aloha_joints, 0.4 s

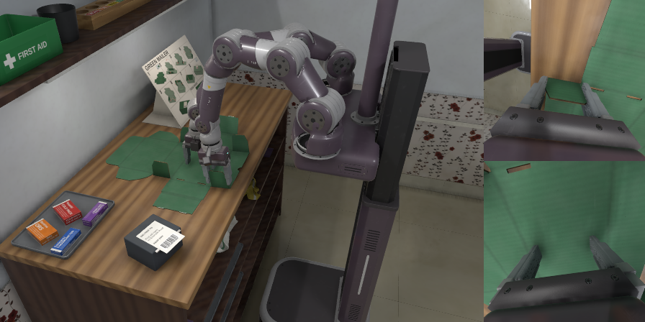R joints -23 64 19 66 0 31 -66, 495 0 15, 0 0 -100, -100 1 0, 94. L joints -13 40 37 89 3 22 -81, 383 111 41, -14 1 -99, 99 -1 -14, 64. Torso joints 811. Base. Camera -23 1165 908, 24 -78 -57, -96 -29 -1
[-0.221, 0.699, 0.650, 1.550, 0.059, 0.380, -1.417, 0.69, -0.408, 1.110, 0.327, 1.157, 0.004, 0.546, -1.158, 1.00, 0.811, 0.000, 0.000, 0.000]

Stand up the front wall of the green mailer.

[-0.179, 0.909, 0.483, 1.315, 0.091, 0.820, -1.469, 0.58, -0.407, 1.131, 0.330, 1.145, 0.005, 0.535, -1.157, 1.00, 0.810, 0.000, 0.000, 0.000]
